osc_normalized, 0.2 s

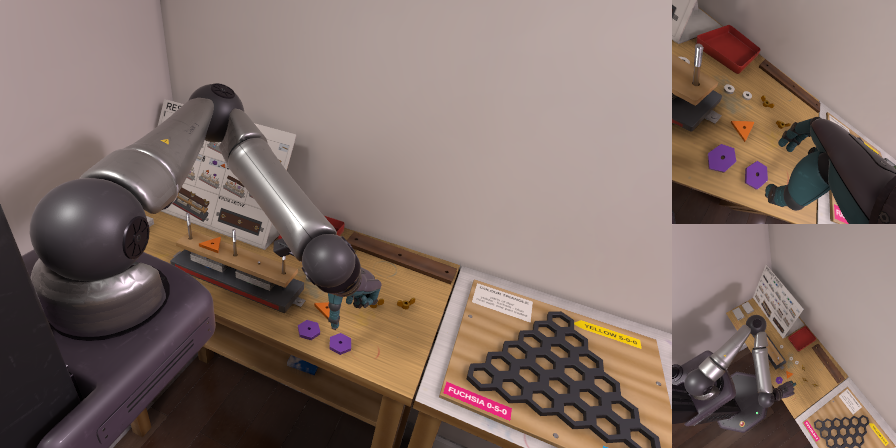R 370 -209 95, 0 0 -100, 100 -10 0, 56, tips 15 11 124, 24 82 125, 7 82 125, -9 40 66, -21 39 59. Base. Camera -204 -398 700, 77 30 -56, 41 -91 8

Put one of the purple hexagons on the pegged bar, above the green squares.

[-0.002, -0.002, -0.129, 0.000, 0.000, 0.000, -0.17, 0.000, 0.000, 0.000, 0.000, 0.000, 0.000, 0.000, 0.000, 0.000, 0.000, 0.000, 0.000, 0.000, 0.000, 0.000, 0.000, 0.000, 0.000]
